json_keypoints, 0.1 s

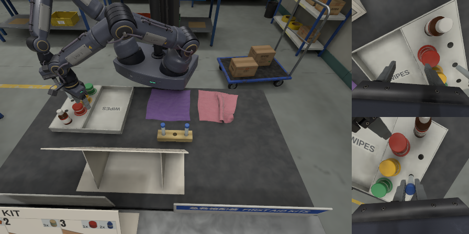R 411 -349 136, 11 13 -99, 77 -64 0, 20. L 458 -192 120, 1 0 -100, -17 -99 0, 69. Base. Camera 834 463 747, -59 -23 -77, -38 93 1
{"right": {"points": [398.1, -365.4, 254.7, 395.2, -336.5, 136.5, 426.5, -362.2, 136.4]}, "left": {"points": [456.7, -191.9, 239.9, 450.0, -236.0, 119.8, 465.0, -147.9, 119.9]}, "base": [0.0, 0.0, 0.000]}

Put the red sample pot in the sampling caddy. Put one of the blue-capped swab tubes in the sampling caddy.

{"right": {"points": [397.8, -364.9, 253.3, 396.4, -337.4, 135.1, 424.8, -360.7, 135.0]}, "left": {"points": [456.9, -191.0, 239.0, 449.7, -234.6, 118.8, 464.6, -146.5, 119.2]}}
